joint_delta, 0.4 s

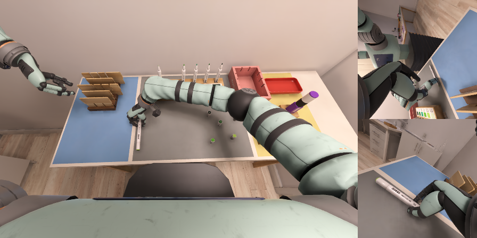R joints 69 6 -71 69 108 -65 -8, 355 173 13, -29 -2 -96, -8 100 0, 7, tips 13 24 105, 13 51 105, 6 37 62. L joints 108 92 -122 93 -54 101 -17, 400 351 205, 25 -49 -83, 89 46 -1, 15, tips 13 -20 104, 12 -59 105, 6 -36 62. Torso joints 248. Base. Head 0 57. Camera 122 2 552, 43 0 -90, 0 -100 0

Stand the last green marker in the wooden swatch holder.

R504504502509502498507493t499505499i500496500m500500500 L500500500500500500500499t500499500i500500500m500500500 B500500500
